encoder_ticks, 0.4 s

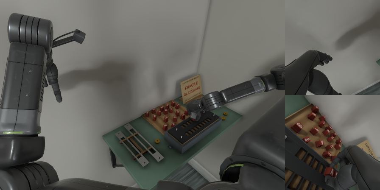R joints 62 62 -94 119 20 -74 73, 421 -311 77, 0 -29 -96, 100 -7 2, 12, tips 15 28 124, 16 65 126, 6 45 63, -10 43 57, -22 41 51. L joints 75 39 -34 91 51 -103 27, 556 287 413, 0 0 -100, -100 0 0, 96, tips 15 12 123, 21 -106 124, 4 -106 125, -13 -107 122, -28 -104 102. Torso joints 351. Base. Camera 18 349 704, 66 -51 -56, -61 -79 0
2756,2753,979,3400,2275,1206,2883,12,15,28,124,16,65,126,6,45,63,-10,43,57,-22,41,51,2901,2496,1665,3080,2630,870,2352,96,15,12,123,21,-106,124,4,-106,125,-13,-107,122,-28,-104,102,351,0,0,2048

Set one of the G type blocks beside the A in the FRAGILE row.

2786,2761,1014,3399,2337,1200,2865,15,15,26,124,15,68,126,6,44,69,-10,41,63,-21,40,58,2901,2496,1665,3080,2629,871,2352,96,15,12,123,21,-106,124,4,-106,125,-13,-107,122,-28,-104,102,351,0,0,2048
